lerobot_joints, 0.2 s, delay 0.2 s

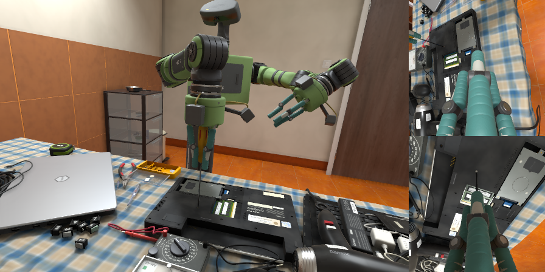R joints 85 31 -61 34 65 -101 77, 615 -376 146, -1 0 -100, -98 -21 1, 13. L joints 82 3 -64 43 -65 87 94, 546 -99 217, -29 -73 -62, -86 49 -17, 24. Torso joints 640. Camera 1033 -599 340, -85 46 -27, 46 89 6
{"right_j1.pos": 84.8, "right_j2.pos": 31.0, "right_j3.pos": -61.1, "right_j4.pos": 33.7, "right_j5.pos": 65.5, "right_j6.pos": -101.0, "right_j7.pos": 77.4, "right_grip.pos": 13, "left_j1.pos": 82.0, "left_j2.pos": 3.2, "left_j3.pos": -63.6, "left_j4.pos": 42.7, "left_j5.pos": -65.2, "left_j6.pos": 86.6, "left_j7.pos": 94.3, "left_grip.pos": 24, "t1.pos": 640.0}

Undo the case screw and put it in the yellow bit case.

{"right_j1.pos": 83.5, "right_j2.pos": 31.0, "right_j3.pos": -56.6, "right_j4.pos": 34.5, "right_j5.pos": 61.8, "right_j6.pos": -102.2, "right_j7.pos": 138.8, "right_grip.pos": 0, "left_j1.pos": 82.1, "left_j2.pos": 3.2, "left_j3.pos": -63.6, "left_j4.pos": 42.7, "left_j5.pos": -65.2, "left_j6.pos": 86.6, "left_j7.pos": 94.4, "left_grip.pos": 24, "t1.pos": 639.1}
